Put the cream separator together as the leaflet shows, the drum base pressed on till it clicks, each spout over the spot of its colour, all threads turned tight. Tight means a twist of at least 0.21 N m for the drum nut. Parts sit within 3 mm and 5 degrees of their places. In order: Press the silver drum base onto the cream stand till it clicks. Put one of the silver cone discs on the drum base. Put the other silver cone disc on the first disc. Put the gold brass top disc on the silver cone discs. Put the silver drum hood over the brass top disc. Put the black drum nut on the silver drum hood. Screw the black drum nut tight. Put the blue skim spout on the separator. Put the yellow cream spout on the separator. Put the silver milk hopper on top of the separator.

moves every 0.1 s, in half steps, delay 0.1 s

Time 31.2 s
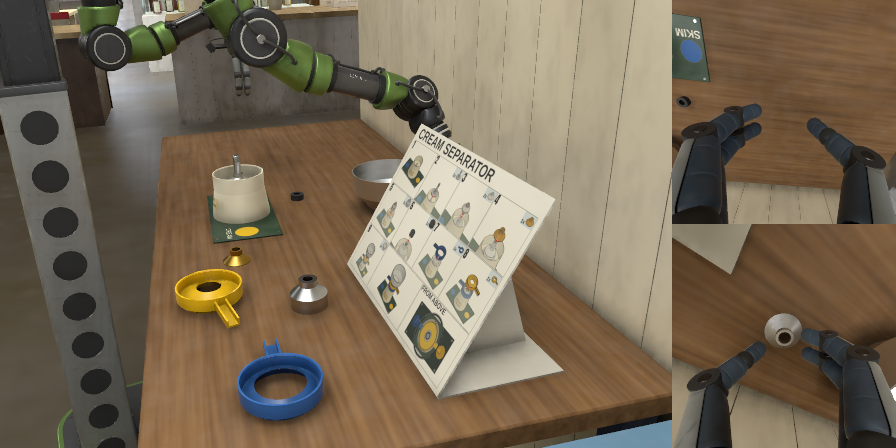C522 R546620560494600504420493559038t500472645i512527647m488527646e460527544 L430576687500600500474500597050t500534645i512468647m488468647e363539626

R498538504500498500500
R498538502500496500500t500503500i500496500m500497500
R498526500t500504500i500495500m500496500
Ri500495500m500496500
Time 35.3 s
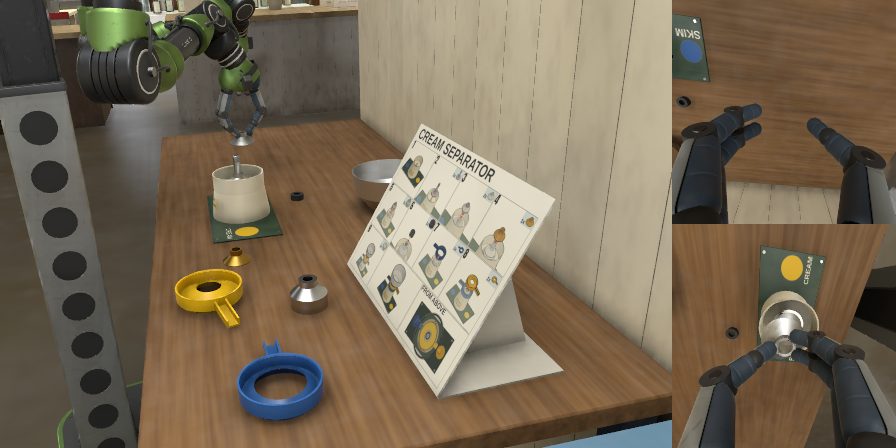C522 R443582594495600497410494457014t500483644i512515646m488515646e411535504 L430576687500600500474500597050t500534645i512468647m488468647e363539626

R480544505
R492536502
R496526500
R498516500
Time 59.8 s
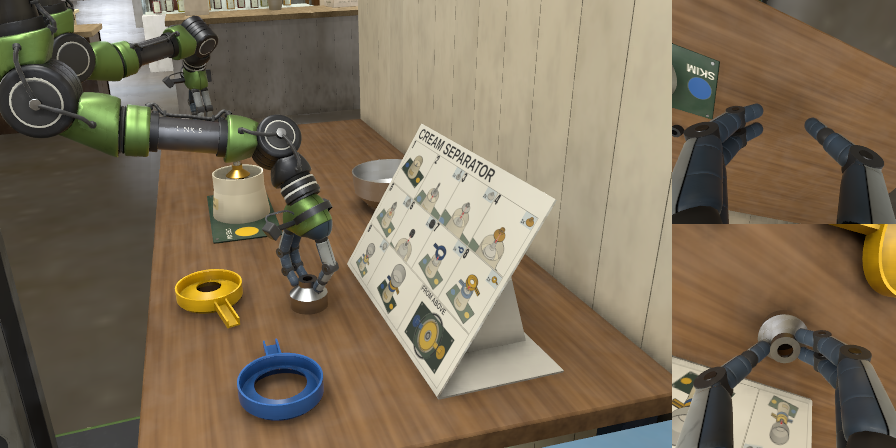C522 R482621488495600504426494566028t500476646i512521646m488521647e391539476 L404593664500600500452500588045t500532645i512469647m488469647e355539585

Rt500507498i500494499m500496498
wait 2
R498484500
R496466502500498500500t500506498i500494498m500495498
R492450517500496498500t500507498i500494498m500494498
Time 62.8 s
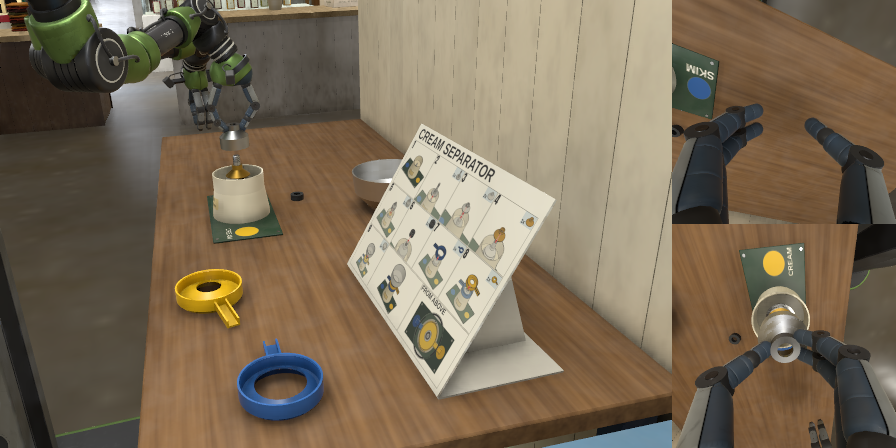C522 R438580595494600498403494478023t500479645i512519646m488520646e396531510 L404593665500600500452500588045t500532645i512469647m488469647e355539585

R498548500
R498534498
R500524498
R500514498
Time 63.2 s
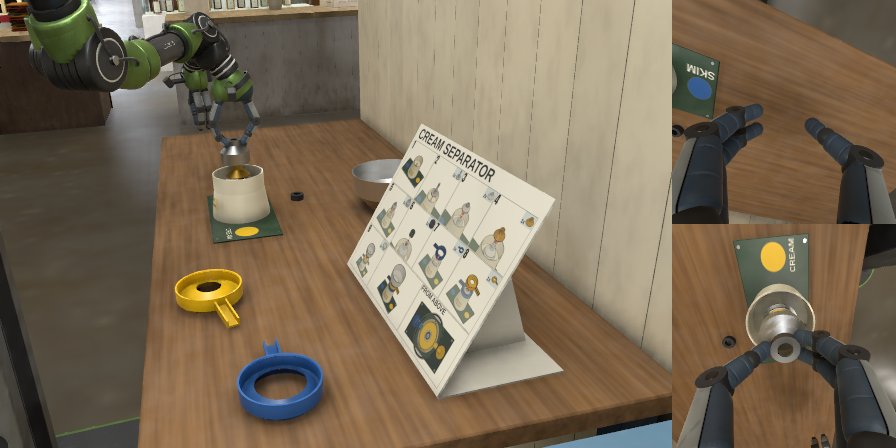C522 R438589595494600499403494477023t500479645i512519646m488520646e396531510 L404593664500600500452500588045t500532645i512469647m488469647e355539585

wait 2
R498498496
hold
R498498496500498500500
hold
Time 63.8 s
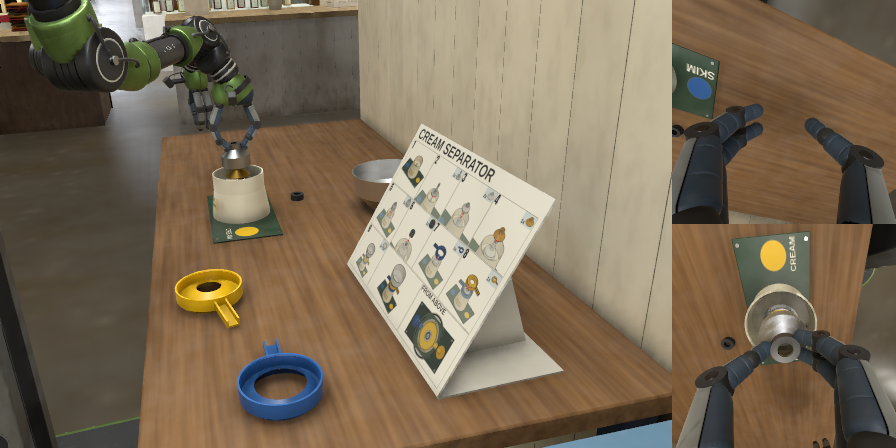C522 R438590595494600499403494477023t500479645i512519646m488520646e396531510 L404593664500600500452500588045t500532645i512469647m488469647e355539585

hold
hold
R500498498498500500500
R502502498496500502500
R502506500494500503500
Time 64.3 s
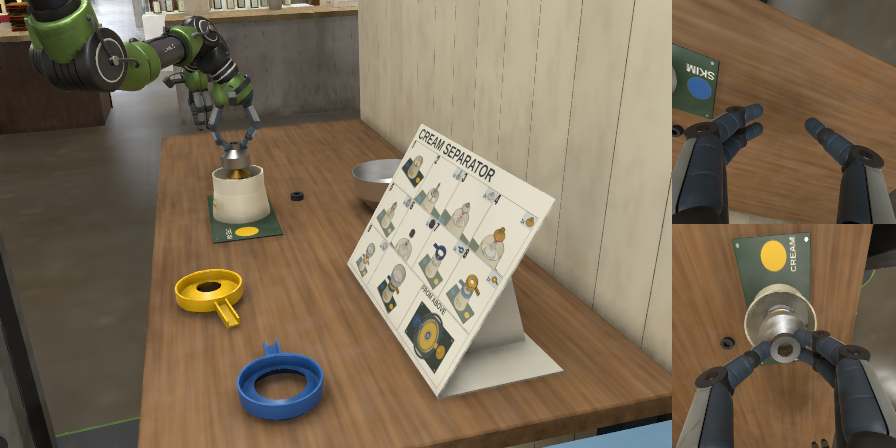C522 R438590595494600498403494477023t500479645i512519646m488520646e396531510 L404593664500600500452500588045t500532645i512469647m488469647e355539585

R502508500
R500510498
R500512496
R500512496
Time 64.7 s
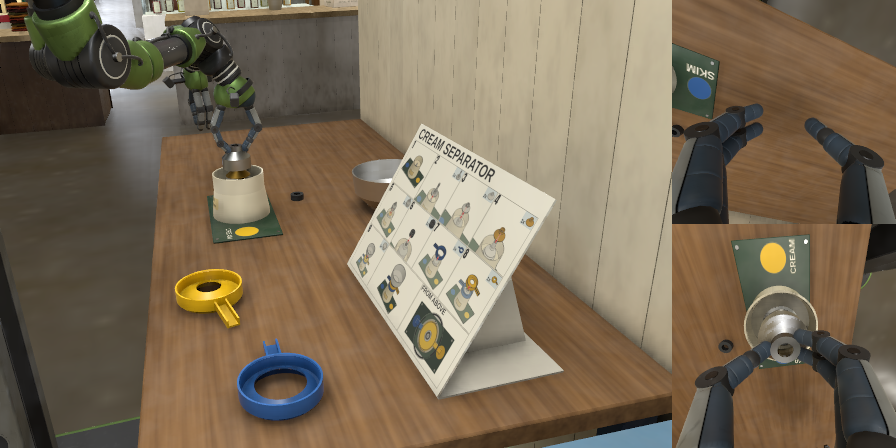C522 R438592596493600496403492477023t500479645i512519646m488520646e396530512 L404593664500600500452500588045t500532645i512469647m488469647e355539585

R500512496
R498512498
R498512498
R498512498
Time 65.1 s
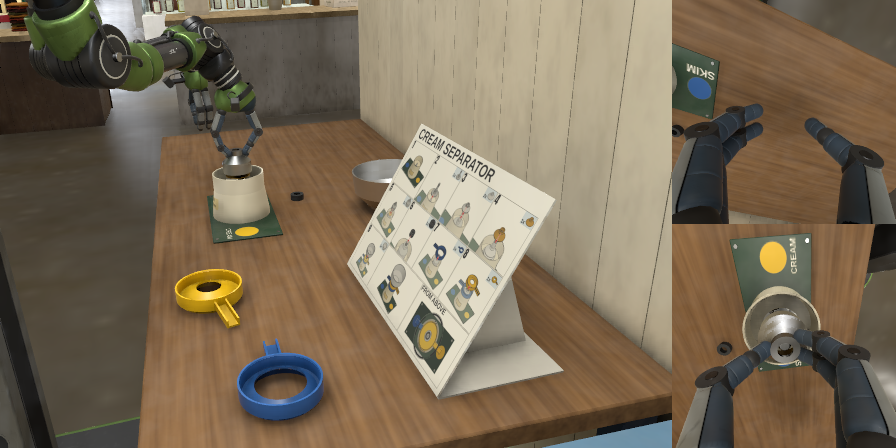C522 R438594595493600496403492477023t500479645i512519646m488520646e397530512 L404593664500600500452500588045t500532645i512469647m488469647e355539585

R500512498
R500512498
R500512498
R498512496
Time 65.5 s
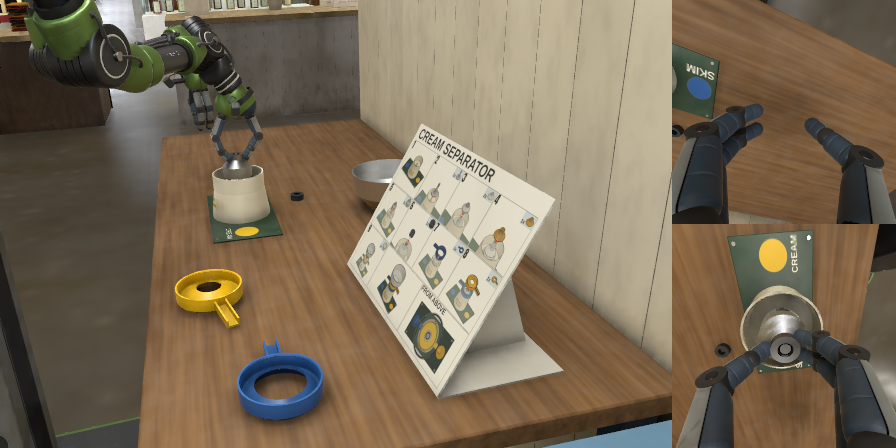C522 R438596596493600496403492477023t500479645i512519646m488520646e397530513 L404593664500600500452500588045t500532645i512469647m488469647e355539585

R498512496i500486494
R498512498
R498512498
R500512498
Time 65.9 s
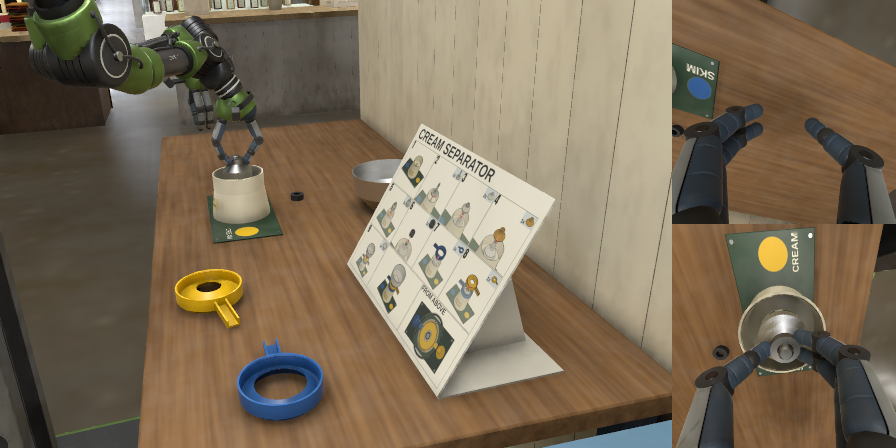C522 R438599596493600496403492477023t500479645i512519646m488520646e397530513 L404593664500600500452500588045t500532645i512469647m488469647e355539585

R500510498
hold
hold
R498500496
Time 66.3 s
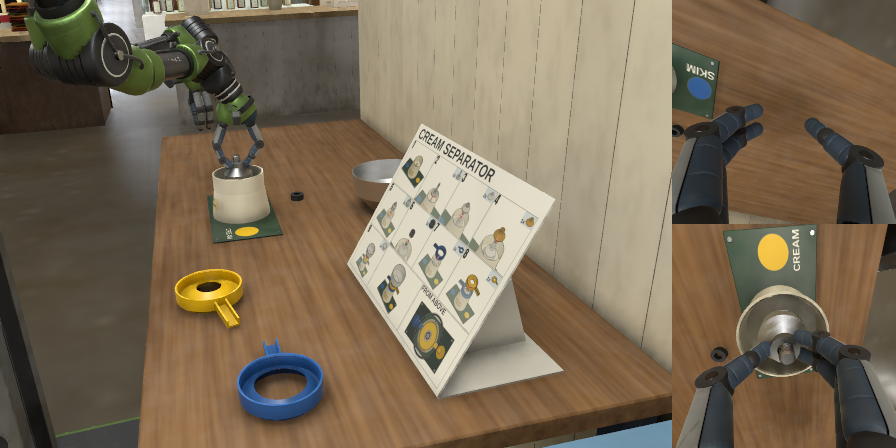C522 R438601596493600496403492477023t500479645i512519646m488520646e397529513 L404593664500600500452500588045t500532645i512469647m488469647e355539585

hold
hold
Rt500507498i500493498m500495499
R498498498t500501500i500500501m500500501
R500496498t500499500i500502500m500502500
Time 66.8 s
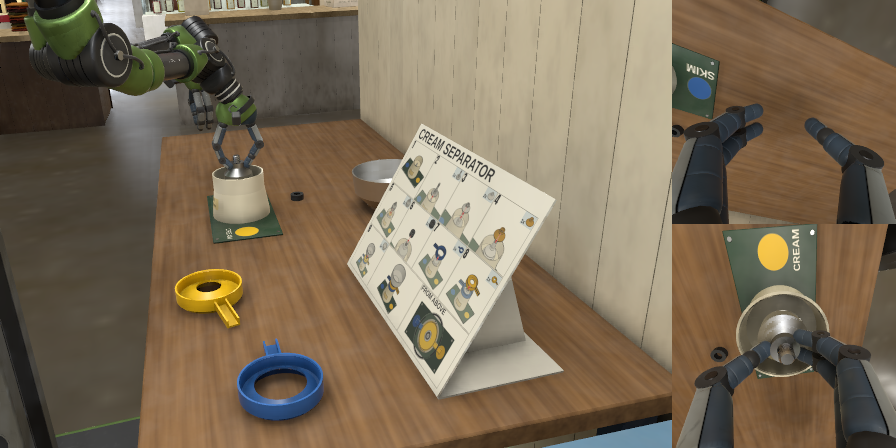C522 R438601596493600496403492477023t500479645i512519646m488520646e397529513 L404593664500600500452500588045t500532645i512469647m488469647e355539585

Rt500497500i500503500m500503500
Rt500496500i500503499m500504499
Rt500493500i500507500m500507500
Rt500495500m500506500
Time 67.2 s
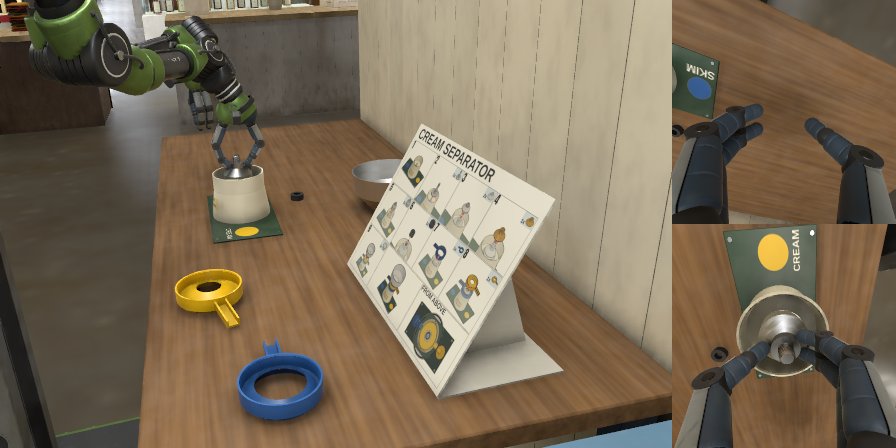C522 R438601596493600496403492477030t500476645i512522646m488523647e397529513 L404593664500600500452500588045t500532645i512469647m488469647e355539585

Ri500505500
R498496496t500499500
R498482496
R498462496
